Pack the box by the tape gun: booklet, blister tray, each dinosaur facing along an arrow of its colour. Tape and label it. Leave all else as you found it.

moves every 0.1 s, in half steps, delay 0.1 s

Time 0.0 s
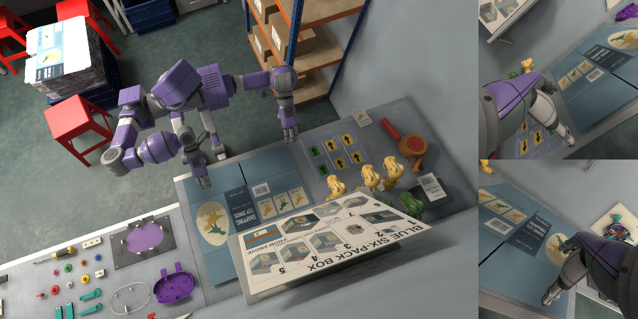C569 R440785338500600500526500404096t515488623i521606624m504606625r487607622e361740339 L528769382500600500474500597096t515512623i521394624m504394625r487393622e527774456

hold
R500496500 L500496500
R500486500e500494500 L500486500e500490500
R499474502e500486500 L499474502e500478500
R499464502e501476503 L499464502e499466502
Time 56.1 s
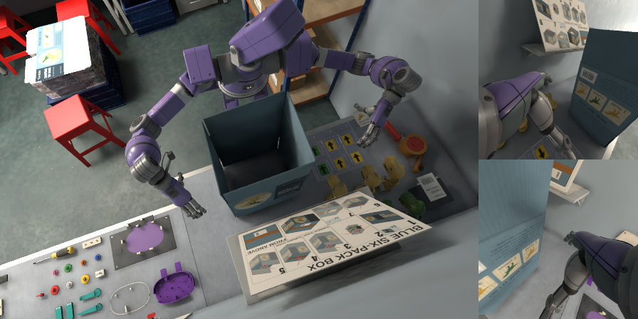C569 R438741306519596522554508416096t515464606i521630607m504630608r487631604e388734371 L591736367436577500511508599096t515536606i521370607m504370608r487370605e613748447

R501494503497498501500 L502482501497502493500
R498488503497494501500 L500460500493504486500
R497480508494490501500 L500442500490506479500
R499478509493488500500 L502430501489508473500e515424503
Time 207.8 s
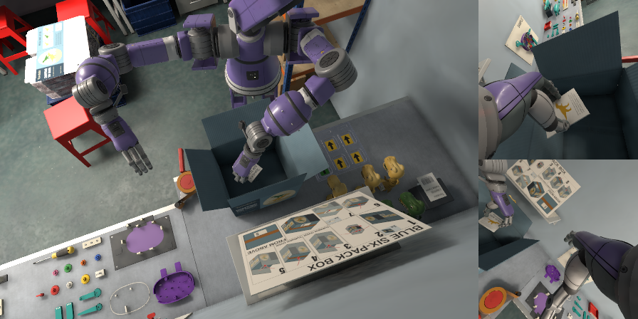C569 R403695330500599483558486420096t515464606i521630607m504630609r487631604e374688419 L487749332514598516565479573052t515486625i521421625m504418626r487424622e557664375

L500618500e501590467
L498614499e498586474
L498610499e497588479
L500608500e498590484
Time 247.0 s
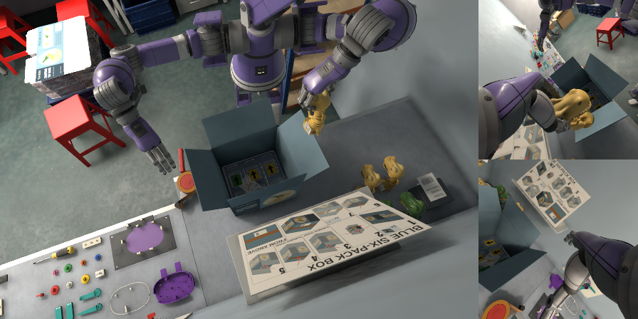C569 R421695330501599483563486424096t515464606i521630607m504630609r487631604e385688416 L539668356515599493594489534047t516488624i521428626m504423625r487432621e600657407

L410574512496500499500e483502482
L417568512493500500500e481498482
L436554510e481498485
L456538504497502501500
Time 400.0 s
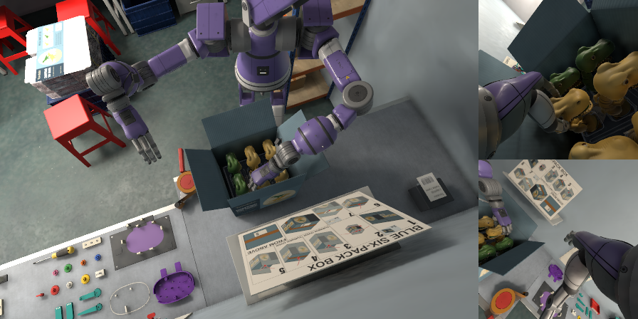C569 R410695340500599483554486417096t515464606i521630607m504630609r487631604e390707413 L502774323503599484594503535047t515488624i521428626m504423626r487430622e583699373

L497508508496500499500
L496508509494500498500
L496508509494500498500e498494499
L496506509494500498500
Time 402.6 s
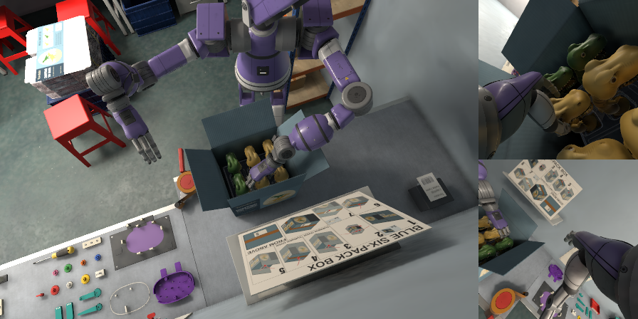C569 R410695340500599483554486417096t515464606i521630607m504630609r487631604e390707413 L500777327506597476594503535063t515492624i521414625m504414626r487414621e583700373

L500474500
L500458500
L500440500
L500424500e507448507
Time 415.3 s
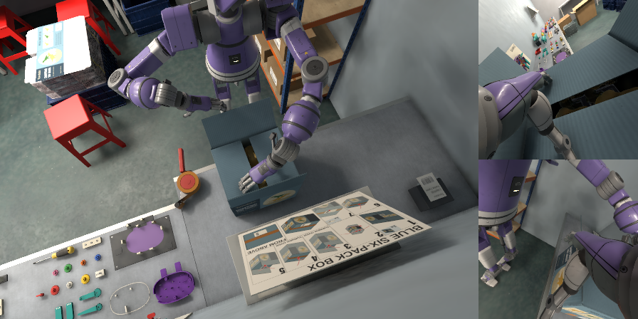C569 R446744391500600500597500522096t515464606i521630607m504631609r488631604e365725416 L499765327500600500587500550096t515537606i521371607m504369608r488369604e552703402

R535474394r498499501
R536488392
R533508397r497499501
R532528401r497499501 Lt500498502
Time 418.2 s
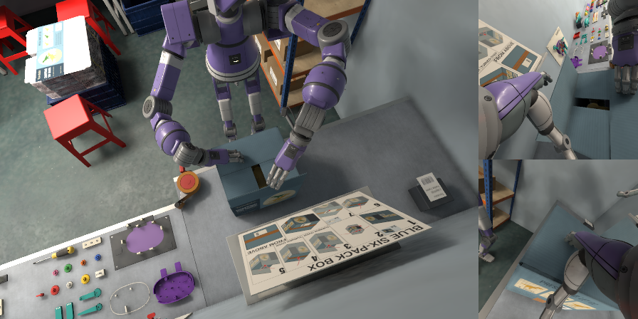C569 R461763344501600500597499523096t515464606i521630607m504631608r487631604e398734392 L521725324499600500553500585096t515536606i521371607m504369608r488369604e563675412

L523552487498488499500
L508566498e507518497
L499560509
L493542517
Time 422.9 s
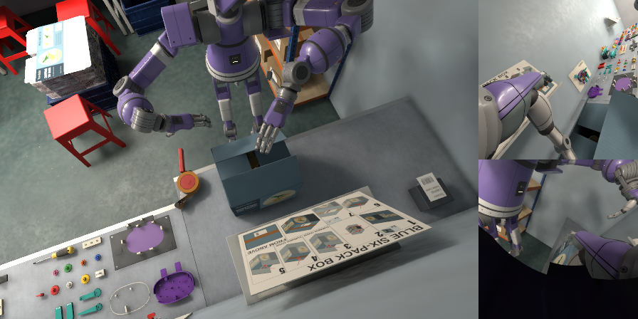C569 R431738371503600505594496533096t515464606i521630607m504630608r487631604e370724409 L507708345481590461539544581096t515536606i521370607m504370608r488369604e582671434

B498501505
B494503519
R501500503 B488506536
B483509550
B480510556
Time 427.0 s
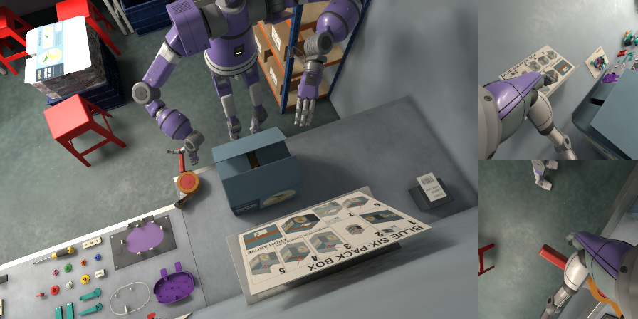C569 R400810370413547488547588506096t515464606i521630607m504630608r487631604e381740417 L536708367490590458520544588096t515536606i521370607m504370608r488369604e590671470

R500502500
R497512501
R496524499
R491538499
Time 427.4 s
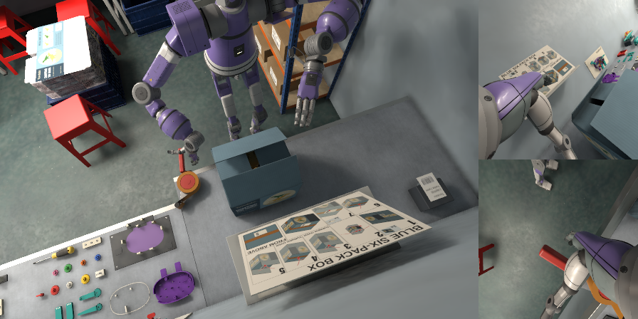C569 R399812370413547488547588507096t515464606i521630607m504630608r487631604e381741417 L536708367490590458520544588096t515536606i521370607m504370608r488369604e590671470

R487548498
R481544497500498500500
R473528494
R467516495
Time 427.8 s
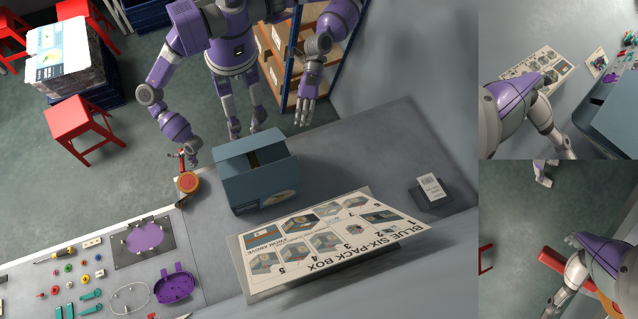C569 R396821369413547488547588507096t515464606i521630607m504630608r487631604e383744418 L536708367490590458520544588096t515536606i521370607m504370608r488369604e590671470

R465506496500500500500
R466502497
R473500497
R485500497
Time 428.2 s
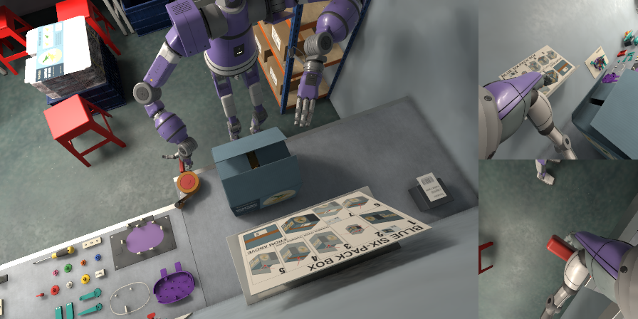C569 R388823368413547488547588507096t515464606i521630607m504630608r487631604e381742419 L536708367490590458520544588096t515536606i521370607m504370608r488369604e590671470

R494500498
R497500501
hold
hold
Ri502495505m500496506r498496506
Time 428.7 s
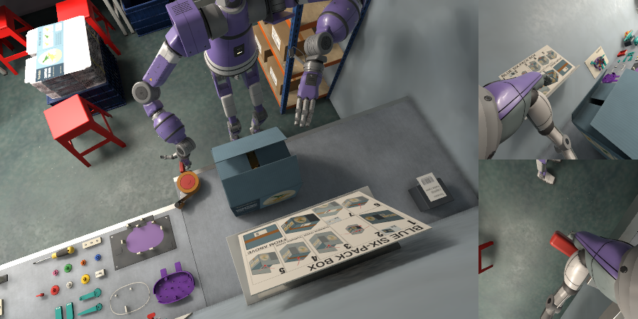C569 R387823368413547488547588507096t515464606i521630607m504630608r487631604e380741419 L536708367490590458520544588096t515536606i521370607m504370608r488369604e590671470

Ri501495505r499496506
Ri501489507m499490506r499486508
Ri501486507m499488505r499486507
Ri503490506m497494506r496485507
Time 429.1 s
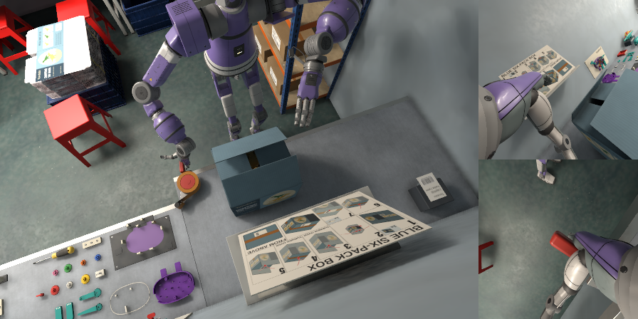C569 R387823368413547488547588507096t515464606i522621614m504623614r486621612e380741419 L536708367490590458520544588096t515536606i521370607m504370608r488369604e590671470

Ri504485506m499485504r495485505
Ri504485505m501485503r497485504
Ri503485504m502485503r500485503
Ri501485503m502485501r501485502
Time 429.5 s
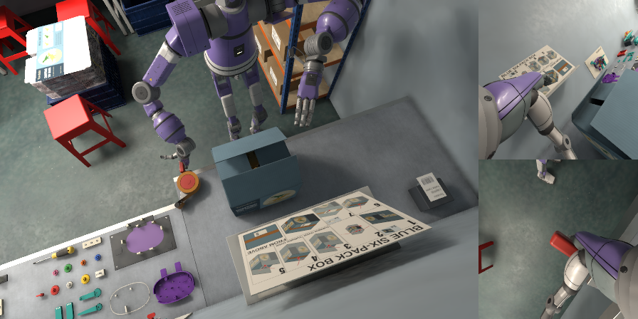C569 R387823368413547488547588507096t515464606i527603621m503605620r481602619e380741419 L536708367490590458520544588096t515536606i521370607m504370608r488369604e590671470

Ri499485502m501485500r502485501
Ri498485501m501485500r502485500
Ri498485500m500486498r502486499
Ri498485499m500486498r502486498
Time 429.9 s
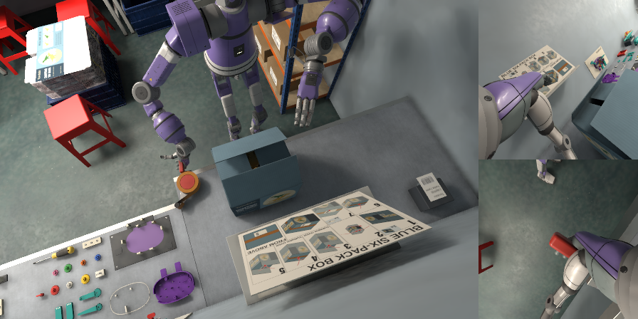C569 R387823368413547488547588507096t515463606i526584624m504587621r484583620e380741419 L536708367490590458520544588096t515536606i521370607m504370608r488369604e590671470

Ri498486498m500486497r502486497
Ri498486497m500487496r502486496
Ri498486496m500487495r502487496
Ri498487495m500488494r502487495
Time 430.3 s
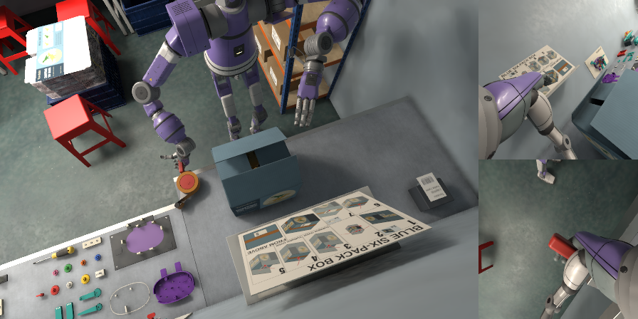C569 R387823368413547488547588507089t515463606i524566621m504570617r486565616e380741419 L536708367490590458520544588096t515536606i521370607m504370608r488369604e590671470

Ri498487495m500489494r501488494
Ri498488494m501489493r501488493
Ri499488493m501490492r501489493
Ri499489492m500490492r502490492
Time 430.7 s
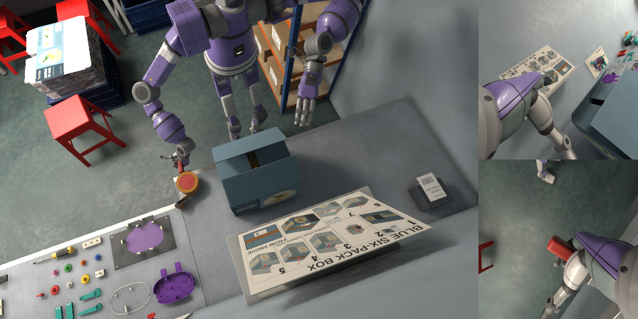C569 R387823368413547488546588507074t515464606i521550614m505555608r488550609e380742419 L536708367490590458520544588096t515536606i521370607m504370608r488369604e590671470

Ri498489492m500491492r502491492
Ri498490491m499492491r502491491
Ri498491491m500493491r502492491
Ri498492490m500493490r500492490
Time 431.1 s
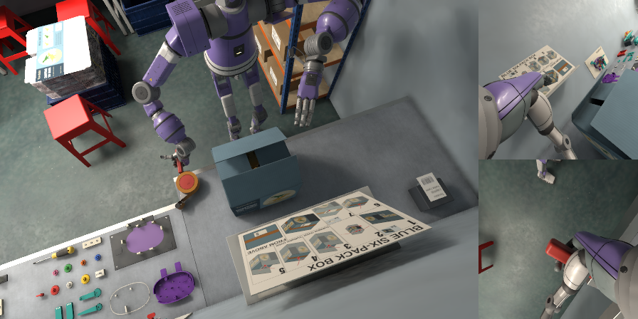C569 R387823368413547488546588507061t515464606i519537604m505544597r490538598e380742419 L536708367490590458520544588096t515536606i521370607m504370608r488369604e590671470

Ri499492490m501494490r500493490
Ri500493489m501495490r499494490
Ri502493489m500496490r499495490
Ri502496492m500497490r500496489
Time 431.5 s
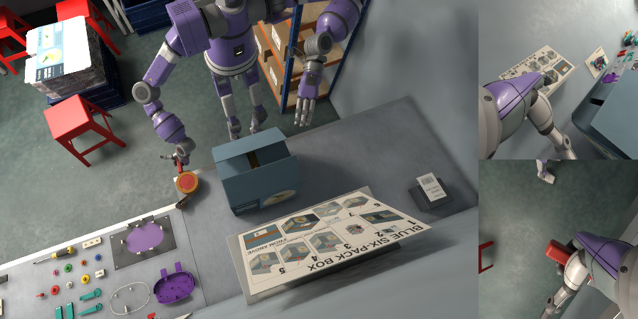C569 R387823368413547488546588507053t515464606i518527591m506536585r490529585e380742419 L536708367490590458520544588096t515536606i521370607m504370608r488369604e590671470

Ri502500496m500497490r501496489
R500500500i501503499m500498491r503497489
Rm500499490r504499490
Rt495502503i500503499r502502496
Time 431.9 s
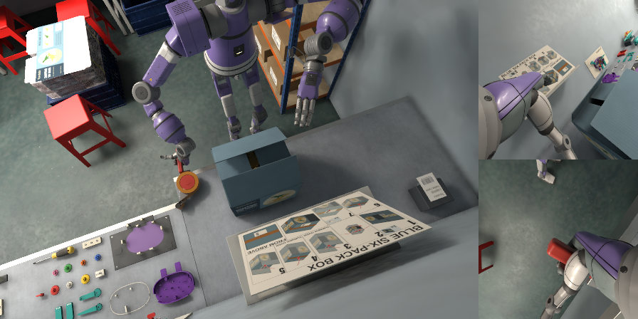C569 R387823368413547488546588507051t515464606i521527585m505533573r492525572e380742419 L536708367490590458520544588096t515536606i521370607m504370608r488369604e590671470

Rt489510508i499503498m500501493r500503497
Rt490509507i498502497r499502499
Rt497504504i499502497m500502496
Rt504498500i499502497m500503498
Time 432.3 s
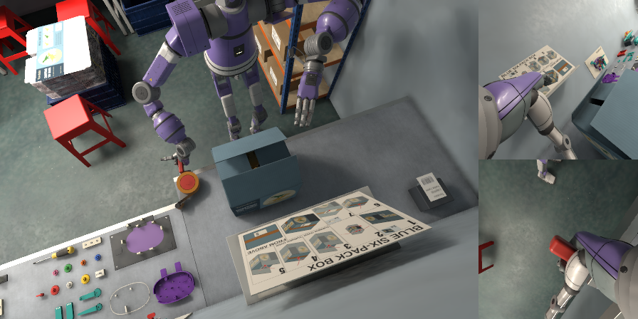C569 R387823368413547488546588507045t505472613i519530582m505534568r493528568e380742419 L536708367490590458520544588096t515536606i521370607m504370608r488369604e590671470

Rt506496499i500502497m500504499r500500501
Rt504497498i500501496m500504499
hold
hold
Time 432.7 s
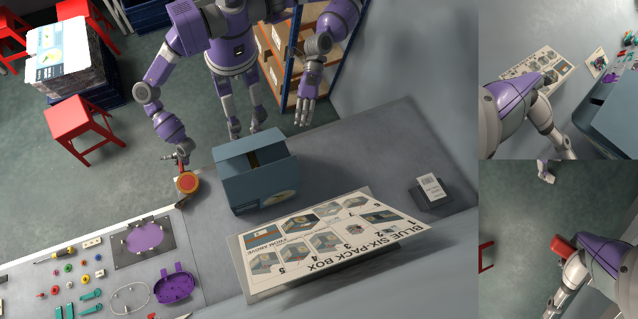C569 R387823368413547488546588507051t511468612i519532578m506537568r492528569e380742419 L536708367490590458520544588096t515536606i521370607m504370608r488369604e590671470

Rt496502501i500502496m500502495
Rt494505503
Rt493505503i500502497m500501494
Rt498502502i501502497m500502495
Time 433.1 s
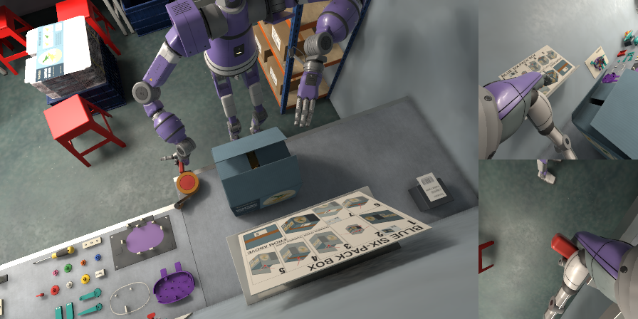C569 R387823368412547487546588507049t506471614i519533574m506537566r492528569e380742419 L536708367490590458520544588096t515536606i521370607m504370608r488369604e590671470

Rt502499500i501502497
Rt499498499i501502497m499503497
hold
R500498500
Rt499500500i500503497m500504499
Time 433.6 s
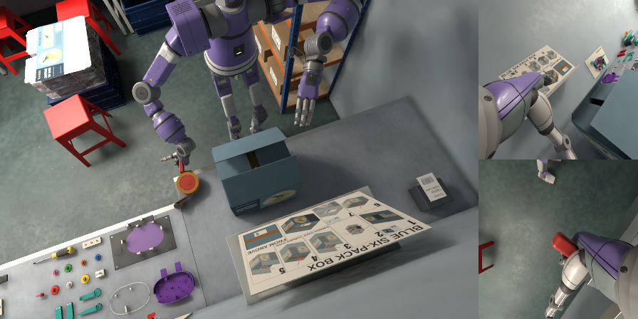C569 R387823368413547488546588507044t505477617i520536570m505537565r492528569e380742419 L536708367490590458520544588096t515536606i521370607m504370608r488369604e590671470

Rt500499500m501504499
Ri500503497m501504499
Rt500496498i500503497m501504499
Rt503520505m501503498r498502496
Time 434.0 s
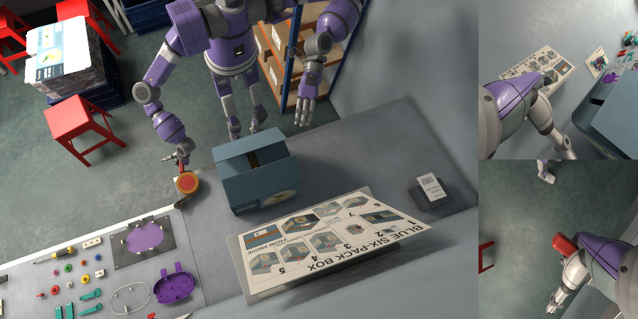C569 R387823368412547488546588507045t505480619i520539567m506539566r492528569e380742419 L536708367490590458520544588096t515536606i521370607m504370608r488369604e590671470

Ri500502497m500503496
Rt503518505i501502497m499502495
Rt500504501i501502496m498501493r500499499
Rt497500500m498501493
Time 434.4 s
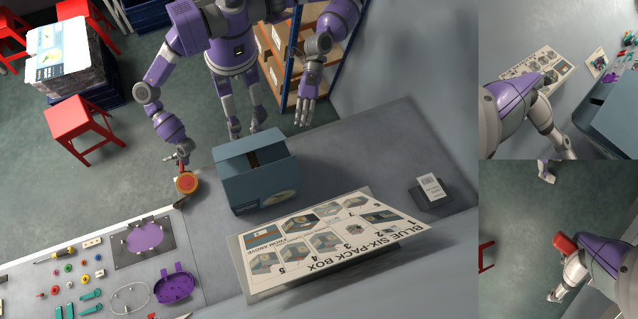C569 R387823368412547488546589508029t509496623i521541565m506540566r490531566e381742419 L536708367490590458520544588096t515536606i521370607m504370608r488369604e590671470

Ri500502496m498501492
Rt497500499
hold
hold
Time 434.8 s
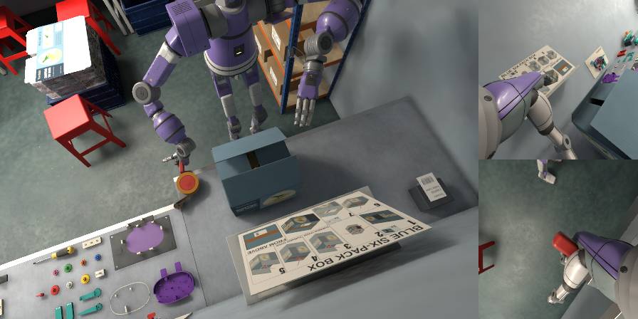C569 R387823368412547488546588507031t505494622i520540565m504539564r491530567e381742419 L536708367490590458520544588096t515536606i521370607m504370608r488369604e590671470

hold
R501492498
R500482500
R500466500
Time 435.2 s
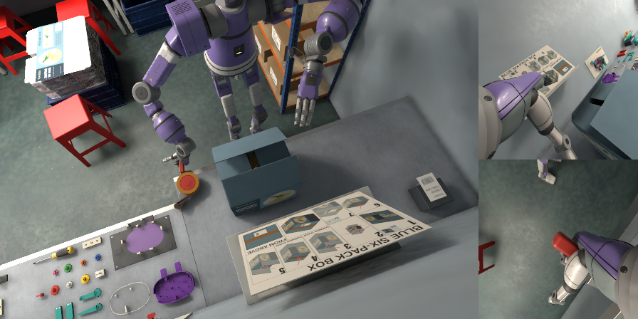C569 R387822368412547488546588508031t505494622i520540564m504539564r491530567e380742419 L536708367490590458520544588096t515536606i521370607m504370608r488369604e590671470

R499450502
R501428506i500502499m501501500
R501410506497502498500i501503499m502503501 L500500500
R503402499493510493500m503504501 L497496498
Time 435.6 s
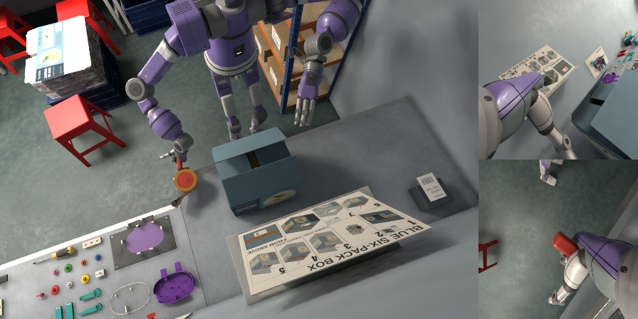C569 R387809369412546488546589508031t505493622i520540565m505539565r491530567e376735419 L536708367490590458520544588096t515536606i521370607m504370608r488369604e590671470

R507408490490520486500t499501500m502504499 L492494494503500499500
R513414477486534478500i500503497m501503497 L488490489504500498500
R519424465482544473500m499501494 L484488484504500498500
R522430457479552469500i499502495m498500492 L481486482505500496500
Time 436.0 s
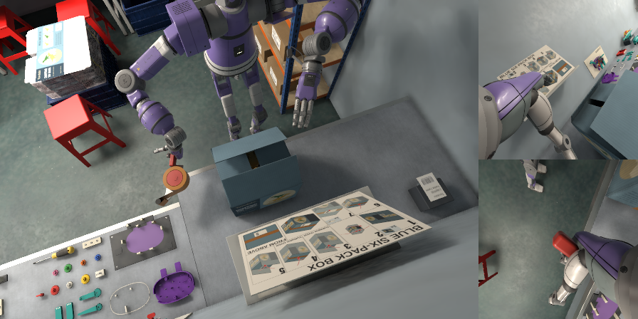C569 R389790366417555500555583493033t504493622i521541565m507541567r491530567e371723419 L534706365491591459521542588096t515536606i521370607m504370608r488369604e589669468

R524434453478554468500 L479486481507500497500
R525436452476556467500i500501498m499500498 L477484480507502497500
R524438453476556467500i501503497m499501498 L479484481505502496500
R520434456477554466500i502503498e491472503 L479486481504500498500
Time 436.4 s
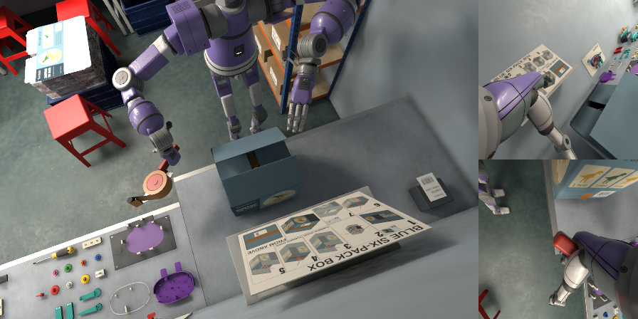C569 R395777357436574522562566457033t503493621i520541565m506540565r491530567e371720417 L529703361493593464523537590096t515536606i521370607m504370608r488369604e584665462

R520430456480552465500m499502496e491468503 L479490481507500497500
R517420456485548461500i501502497m499502495e494470498 L478496478509500497500
R514410457488546456500i500502496m500501494e496480499 L477502473511500498500
R511404459493542452500 L477510470513500499500
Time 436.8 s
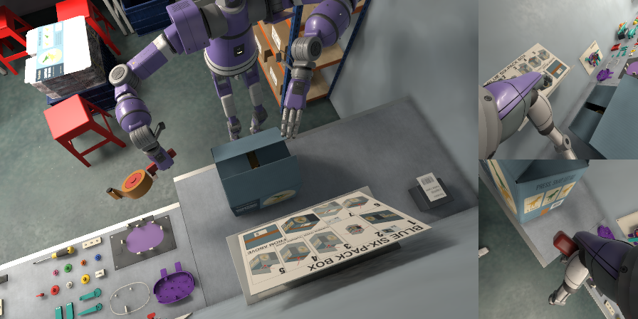C569 R400762348471590532555543428032t504493622i521541565m505540566r491530567e370715416 L525702356495595470523531592096t515536606i521370607m504370608r488369604e578662456

R511394459496540449500t500502500i499502498m501501498 L475510469513500499500
R511392459496538449500i499503497m501502497 L478514468514500497500
R511398462496538449500i498503498m500503497 L479516469512500496500e457500459
R510410463499534447500m500502496 L481518475511500498500e465504467
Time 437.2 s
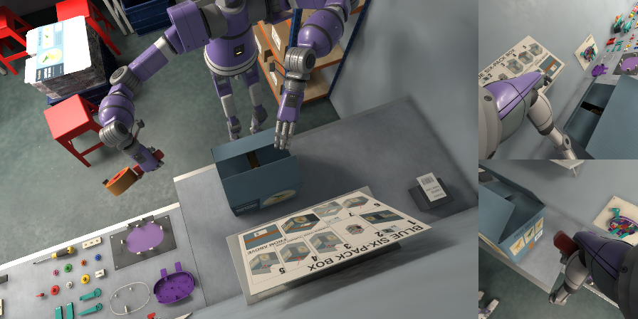C569 R404739339519593532543522412030t504495622i520541565m506540566r491530567e372714413 L519705350496598480524520595096t515536606i521370607m504370608r488369604e570663446

R510422463502530446500m499502495 L483520482511500498500
R510442463505526446500i501502496m499501494 L492528487508500498500
R511456462507522442500 L496530492506500499500
R513468463508518441500t500501500i502501498m500501498 L498534496506500499500
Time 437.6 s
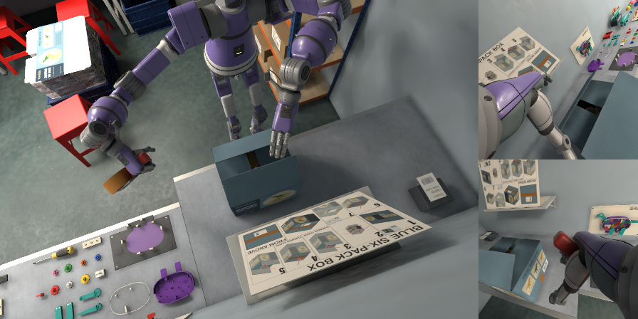C569 R408723331563573527529510405030t504495622i520541565m505539565r491530567e376716409 L516710346498599488524513596096t515536606i521370607m504370608r488369604e564665440

R514472464508518441500t501506501i502502498m500502498 L499532497506500499500
R514474464508518441500t501508500m500503497r500500498 L500534500506500499500
R514476464507516442500t501507501i501502497r499501498 L500532500506500499500
R516476465508516441500i500502496m500502495 L498534499506500499500
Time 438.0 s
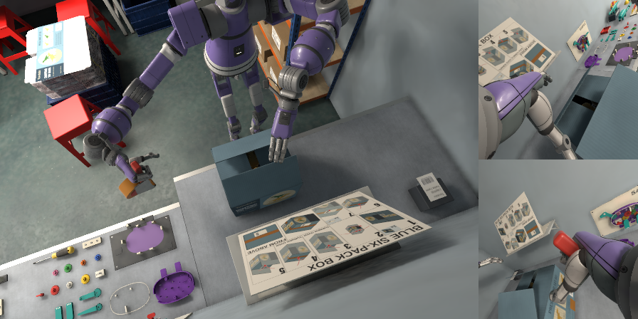C569 R412716322592532520519505402026t505500622i521541565m506540566r491530566e382722404 L516717346498600492524508597096t515536606i521370607m504370608r488369604e563668437

R519478465509518439500t499500500r499501498 L498536499506500499500e492508490
R521478466509518439500i499502495m500501494 L500534500506500499500
R521476468507516442500e533550505 L500530500506500499500
R521476468508516445500 L500530500506500499500
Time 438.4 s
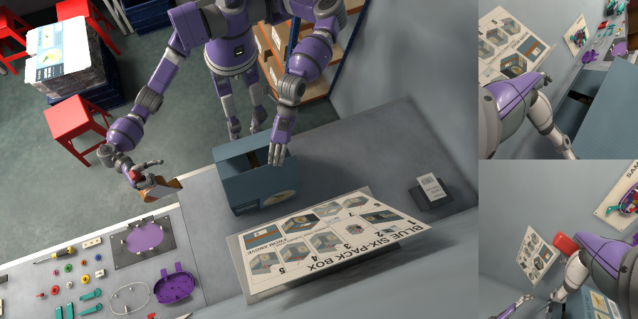C569 R417709314598485508509506401025t504500622i520541565m505540564r489531564e389733403 L516725346499600496524504597096t515536606i521370607m504370608r488369604e562671435

R518480473508514452500i501502499m500501500 L500528500506500499500
R515486481507510464500i501503498m500502500r499501499 L500522500
R511488488504506476500i502503498m500503500r499501498 L500512500
Rm500503499r499501498 L499504502500500500500
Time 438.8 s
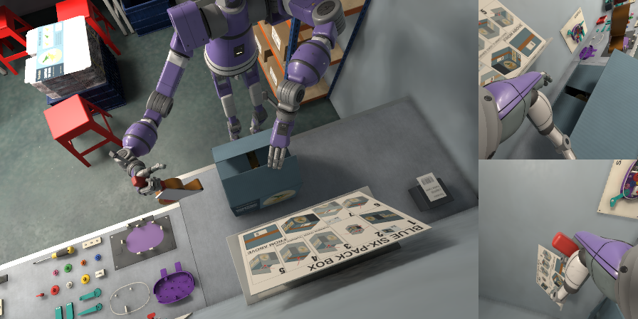C569 R420704308589454498503509400025t504500622i521542566m505540565r489532563e397742404 L516730346500600500524500597096t515536606i521370607m504370608r488369604e561673433

Ri501502496m500503497r499501499
R502498501500500500500t500504500i500501495m500502496r499501499
L500500500
Rt493505500i499501498m500499498r503504498
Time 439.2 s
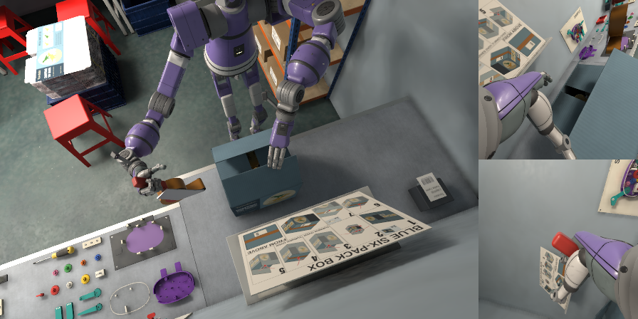C569 R420704308587451498502509400024t504502622i521541565m505541565r488533562e398743404 L516731346500600500524500597096t515536606i521370607m504370608r488369604e561674433

Rt495513501i499501497m500499498
Rt500530501i499502496m500499497r503504498
Rt503530500m501500496r503504497
Rt506531497i500501495r502503496
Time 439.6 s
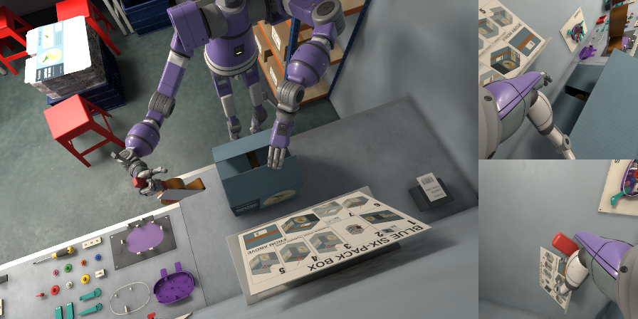C569 R420704308587451498502509400008t501518623i520542565m505540564r491536561e398743404 L516731346500600500524500597096t515536606i521370607m504370608r488369604e561674433

Rt508533491i501501494m501501496r501502495
Rt504533490i502501494m500502497r498501494
Rt502532489m499503498r496501494
Rt502529488i502500493r496501493
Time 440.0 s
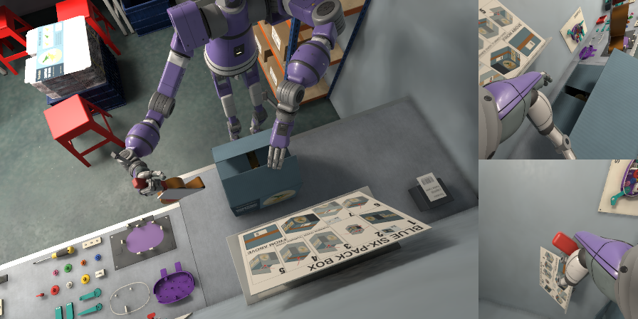C569 R420704308587451498502509400000t504537619i521542565m506540563r491536560e398743404 L516731346500600500524500597096t515536606i521370607m504370608r488369604e561674433

R500498500t503527489r496501494
Rt504527488i500500493m499503498
Rt506525489m500502499r500502494
hold
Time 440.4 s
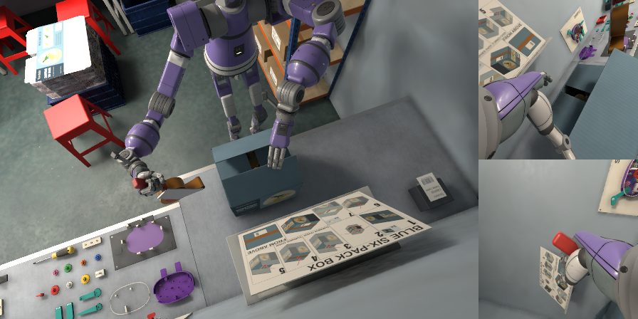C569 R420704308587451498503509400000t500546614i521542564m505541564r488536560e398743404 L516731346500600500524500597096t515536606i521370607m504370608r488369604e561674433

R499496502502502501500
R493488507502506501500 L499496502499498502500
R489484512503512502500 L498496503496498502500
R499494502508522506500 L501502503
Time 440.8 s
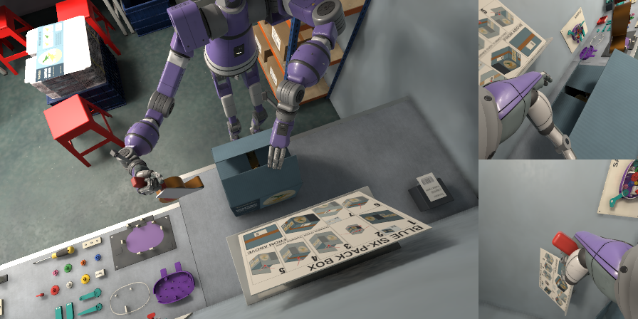C569 R419703308587451494499510401000t501548612i521542564m505541564r489536560e397744405 L515730346499600499524501597096t515536606i521370607m504370608r488369604e561674433

R512508489512526508500 L502516501
R527524484509522504500 L502540497503502499500
R536534486508514503500 L502562494504502498500
R538538494 L501580496e494532484
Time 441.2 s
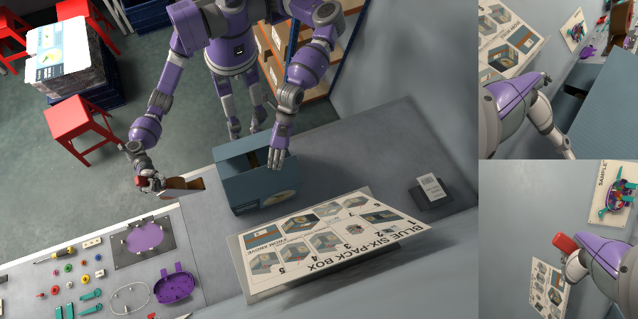C569 R423706306587456477482517403000t501549612i521542564m505541564r489536560e395748411 L516736346499600499524501597096t515536606i521370607m504370608r488369604e561675433

R528532504 L500584500e496530488
R525528509 L501578503e496532488
R525524509 L501568503
R523518508 L500556500
